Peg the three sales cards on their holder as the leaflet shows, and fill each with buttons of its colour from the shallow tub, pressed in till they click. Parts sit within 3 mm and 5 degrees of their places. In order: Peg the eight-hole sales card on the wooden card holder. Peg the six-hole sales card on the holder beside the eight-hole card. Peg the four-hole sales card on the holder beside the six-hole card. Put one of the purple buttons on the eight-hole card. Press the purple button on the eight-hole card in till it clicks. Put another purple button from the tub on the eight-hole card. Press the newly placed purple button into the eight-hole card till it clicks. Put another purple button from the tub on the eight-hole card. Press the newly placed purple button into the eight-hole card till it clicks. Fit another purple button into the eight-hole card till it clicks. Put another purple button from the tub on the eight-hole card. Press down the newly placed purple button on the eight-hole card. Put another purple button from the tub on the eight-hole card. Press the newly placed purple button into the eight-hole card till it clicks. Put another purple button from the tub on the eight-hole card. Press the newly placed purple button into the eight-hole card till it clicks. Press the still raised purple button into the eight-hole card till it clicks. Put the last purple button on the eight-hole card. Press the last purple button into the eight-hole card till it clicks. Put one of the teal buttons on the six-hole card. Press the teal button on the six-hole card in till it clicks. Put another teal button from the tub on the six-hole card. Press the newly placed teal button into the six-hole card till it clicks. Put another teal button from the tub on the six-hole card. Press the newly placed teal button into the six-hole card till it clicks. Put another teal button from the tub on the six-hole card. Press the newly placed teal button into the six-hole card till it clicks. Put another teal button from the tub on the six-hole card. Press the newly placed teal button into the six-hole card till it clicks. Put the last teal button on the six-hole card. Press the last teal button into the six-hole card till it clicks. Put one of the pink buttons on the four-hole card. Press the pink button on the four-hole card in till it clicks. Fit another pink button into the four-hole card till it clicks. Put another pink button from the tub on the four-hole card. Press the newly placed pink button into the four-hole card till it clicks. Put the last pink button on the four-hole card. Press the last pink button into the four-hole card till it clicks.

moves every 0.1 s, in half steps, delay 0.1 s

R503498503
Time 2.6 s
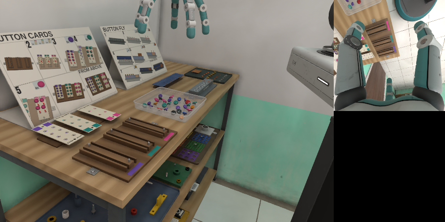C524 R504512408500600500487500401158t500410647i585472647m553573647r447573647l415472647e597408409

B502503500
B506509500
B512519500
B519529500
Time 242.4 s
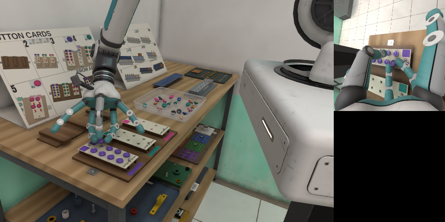C524 R464580389510570429491572569030t500478646i603466636m514518646r484519646l397467637e504454397

R503498499
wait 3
R503506499
R505514497
R505514497
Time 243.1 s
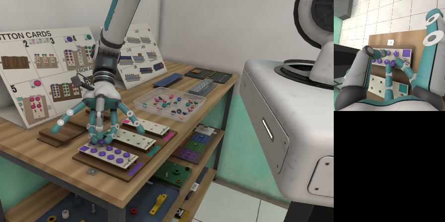C524 R464582389510570429491572569030t500478646i603466636m514518646r484519646l397467637e503455397

R503508499
R499502502
R499502502l499500500
R501500503t500499500i502499499m499501500r502501500l497499498
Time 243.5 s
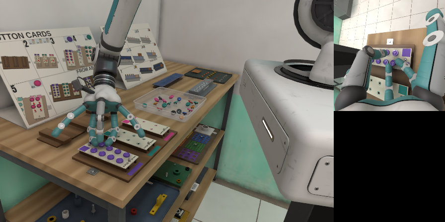C524 R464583389510570429491572569029t500478646i603466636m514518646r484517646l397467637e503456397

R502498501t500497500i506498496m500502500r501503500l494498496
R501496496t500493501i509497493m503506501r498506501l492497493
R502494494t500497501m501503501r500504501
R502492494t500495501m502506501r498506501
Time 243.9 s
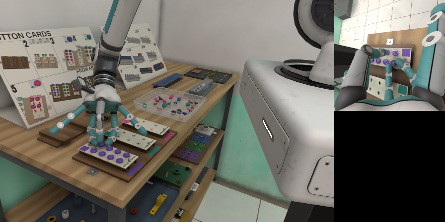C524 R464583389510570429491572569035t500474646i610464632m516520646r484520646l390464632e503455397

R502490492t500494500m504509500r496509500l498499498
Rt500492500m505508500r494510500
Rm504505500r496506500
Rr498502500
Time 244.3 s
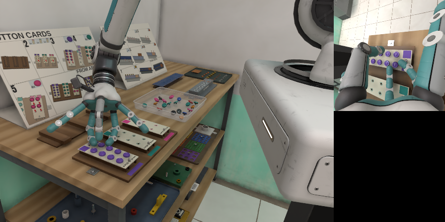C524 R464582388510570429491572569050t500467647i612463630m519527646r481527646l388463629e503454396

Rr498502501
R503498499t500499500
R503486497m501502501
R503474497
R501474496
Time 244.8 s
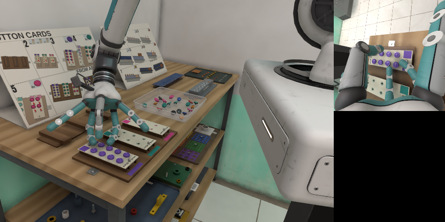C524 R465579388510570429491572569055t500465647i613463630m521529647r479529647l387463629e504452396

R503484497r500499500
R510496495512500502500
R514500494526500504500
R518500491534500504500
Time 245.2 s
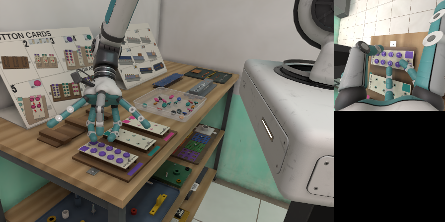C524 R466578387509574433490567573055t500465647i613463629m521529647r479529647l387463629e505449394

R519502491536500505500
R519504493534500504500
R517502493532500506500
R512500495520500504500
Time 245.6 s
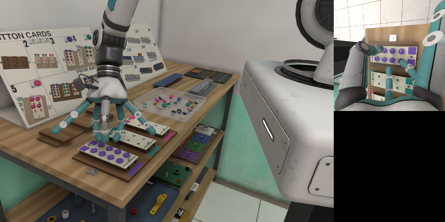C524 R469579386506588454488547588055t500465647i613463629m521529647r479528647l387463629e509438386

R505498497508500500500
hold
hold
R502504501
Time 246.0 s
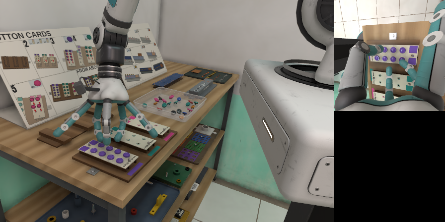C524 R470579386505591460488541591055t500465647i613463629m521529647r479528647l387463629e510434383

R502508501
R502510501
R502508501
R503508499
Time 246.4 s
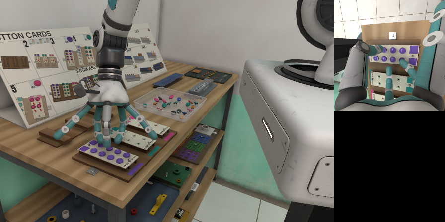C524 R470581386505591459488541590055t500465647i613463629m521529647r479528647l387463629e509435384

R503508499
R503506499m500501500
hold
hold
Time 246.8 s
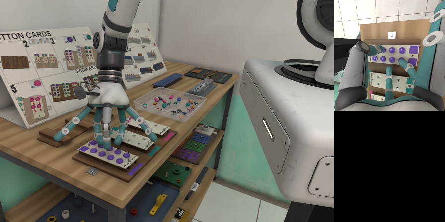C524 R470582387505591460488540591053t500465647i613463629m520526646r479528647l387463629e509436384

Rm501503501
R504498499
R509484511500502500500m501504502
R516470530500504500500t500501500m500502501r501499500
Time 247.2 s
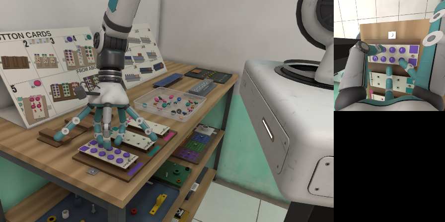C524 R470582387505591460488540591054t500465647i613463629m521527646r479528647l387463629e509436384

R527468563500512500500t500503499m498499500r502498499l500500501
R536478587501518498500t500508498i498501502m496494498r504495498l504501503
R540488600503520499500t500501500i500500499m499499500r501500500l500501500
R540496600502520501500t500498501l500500499
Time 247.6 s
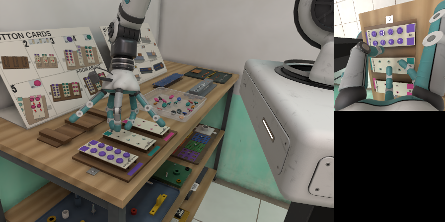C524 R475577401501592460497540592047t500469646i612464630m519526646r481525646l389464631e515433389

R541498599502520501500l498499498
R541498599504520499500i502499499l498499498
R540500600504520499500r499501500
R540500600503520499500
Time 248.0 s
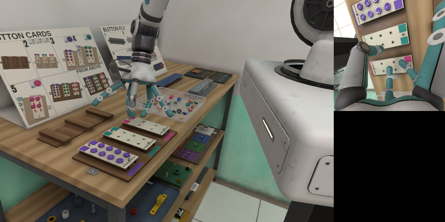C524 R485577426494592462513538592051t500466647i613463628m520527647r481527646l392465633e525437401

R540500600503520499500l496499496
R541498599504520499500
R541498599504520499500l497499498
R541498597504520499500l495499496
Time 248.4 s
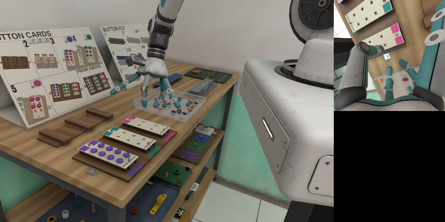C524 R492577445490593464525537590052t500466647i613463629m520527647r480528646l392465633e530440408

R541502599503522499500l496499496
R539506596503520499500l497499497
R535514584503518499500
R527518567504514499500
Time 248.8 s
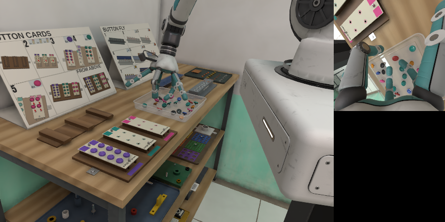C524 R500578466486593467538536585052t500466647i613463629m520527647r480528646l388464630e536448417

R517522541504508499500
R509524519
R505516506
R502504501500500500500
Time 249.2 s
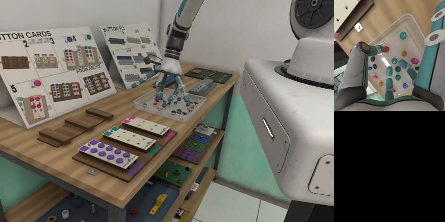C524 R503583474484594470543534584052t500466647i613463629m520527647r480528646l388463629e538455422

hold
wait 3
R501496496
hold
hold
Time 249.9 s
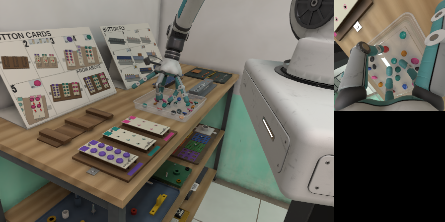C524 R503583474484594469543534584052t500466647i613463629m520527647r480528646l388463629e538456422

hold
R501502490
R501508484
R502514488
R502518494
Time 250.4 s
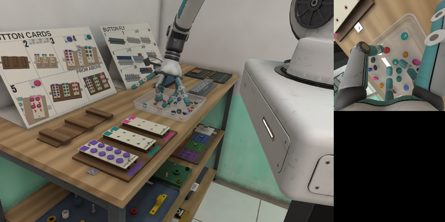C524 R503584472484594469543534584052t500466647i613463629m520527647r480528646l388463629e538456422

R501516498
R500512500t500502500m499498500r501499500
R502506501m500499500r500499500
R504504501t500504499i497501503m498497499r501498500l503501502
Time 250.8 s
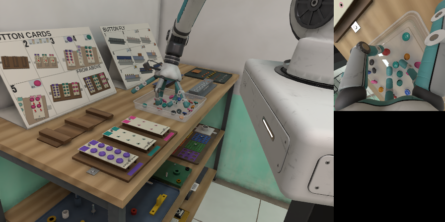C524 R503588472484594469543534584052t500466647i613463629m520527647r480528646l388463629e537458423

R506502502t500502500i500501500m499499500r500499500l499500500
R505502504t500504500m497496500r502497500
R503502503t500507500i501500499m496494500r504494500
Rt500510500m494492500r506492500
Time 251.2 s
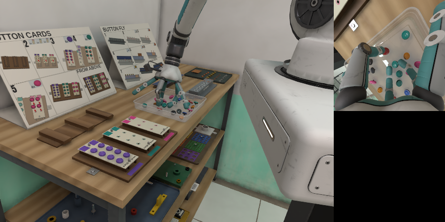C524 R503589473484594469543534584047t500470647i612464630m518525647r481526646l388464630e538459423

R502498501t500505500m497496500r507491500
Rt500505500m500501500r500501500
Rt500501499i499500501m497499499r502500499l501500501
Rt500501499i496501504m497498498l504501504
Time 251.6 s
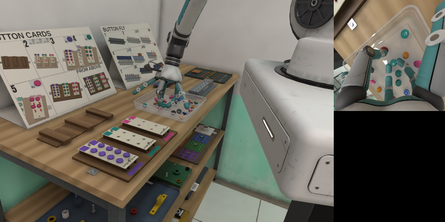C524 R503589474484594469543534584032t500478647i613464629m516520647r484519647l387464629e538460424

Rt500502499i494502505m496496499r503498499l505502505
Ri496501504m496497499l506502505
Rl503501502
R501496498i497501502
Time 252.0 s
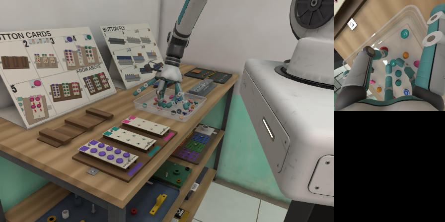C524 R503589474484594469543534584030t500481646i608465633m515518647r484519647l393465634e538460424

R501492498i498501501l503501502
R501486498
R501476496i498501501
R503470497
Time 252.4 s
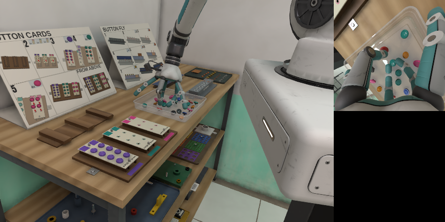C524 R503587474484594469543534584029t500481645i606466635m515518647r483519647l395466636e538458423

R503478499i498500502
Ri499500501
R501498498
hold
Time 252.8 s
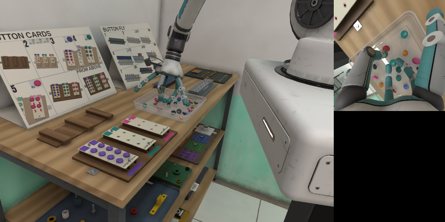C524 R503584474484594470543534584029t500481645i604466636m515518647r483519647l396466636e538456422

hold
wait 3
R500476487500502500500
R494456471499504502500
R487454440497512503500
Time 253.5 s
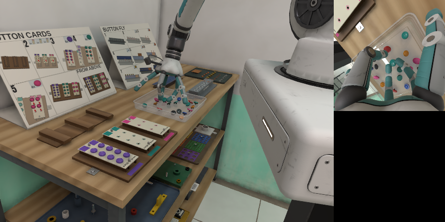C524 R503581472484594469544534583029t500481645i603466637m515518647r483519647l396466636e538455421

R482466411492520506500
R478478397490522505500
R476488394490522505500m497499499
R475496392491524508500
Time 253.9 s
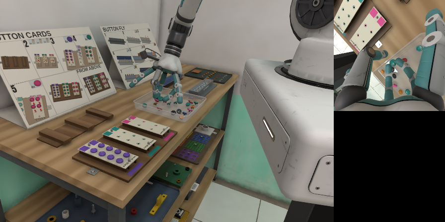C524 R498575454477592468553540575029t500481645i603466637m515518647r483519647l396466636e539442413

R477498392491524508500
R478496390491524508500
R478496390491524508500
R478498390491522508500
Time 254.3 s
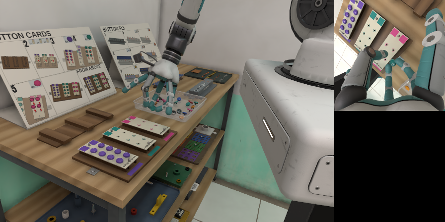C524 R493575431466588467563547561029t500481645i603466637m515518647r483519647l396466636e538433405

R479498393493522510500
R480500395493522510500
R481506400493520508500
R483512419496518507500
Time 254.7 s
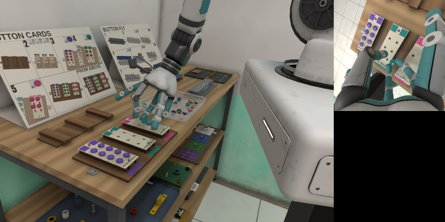C524 R487575406454584470570555546029t500481645i603466637m515518647r484519647l396466636e534427396

R489518440496514505500
R495522463
R498524480499502502500
R499514491
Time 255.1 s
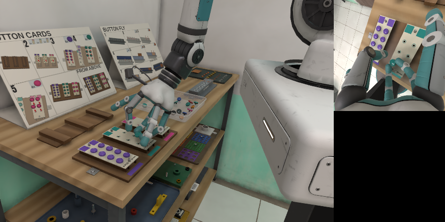C524 R486579397451582471571557541029t500481645i603466637m515518647r484519647l396466636e531428395

R501504496
hold
hold
hold
hold
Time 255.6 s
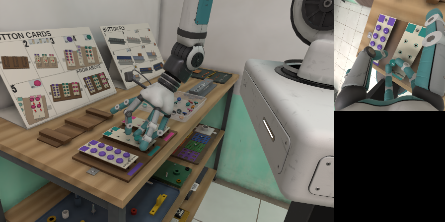C524 R485580396451582472571557541029t500481645i603466637m515518647r484519647l396466636e529430396

hold
R501500503
hold
hold
R501498498
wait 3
